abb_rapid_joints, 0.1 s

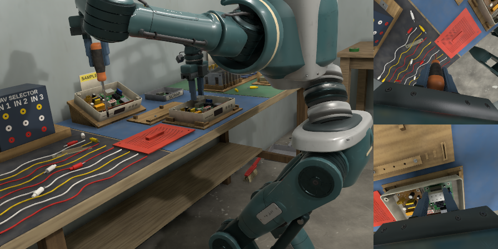R joints 95 26 -102 107 -88 80 -99, 402 -61 57, -1 -1 -100, -1 -100 1, 35. L joints 125 68 -103 103 -73 108 -23, 402 360 254, -2 1 -100, -86 -51 1, 29. Torso joints 291. Base. Camera -381 975 376, 60 -74 -31, -79 -61 -8
T_ROB_R: MoveAbsJ [95.4,26.0,-102.1,107.2,-87.5,79.8,-99.0], vmax, fine, tool0;
T_ROB_R: g_MoveTo 34.8;
T_ROB_L: MoveAbsJ [125.0,68.1,-102.5,102.7,-72.5,107.8,-23.5], vmax, fine, tool0;
T_ROB_L: g_MoveTo 28.8;
Set_torso [290.5];
Set_base [0.0,0.0,0.0];

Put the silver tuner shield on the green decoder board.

T_ROB_R: g_MoveTo 31.8;
T_ROB_L: g_MoveTo 0.0;
Set_base [-0.1,0.0,0.0];
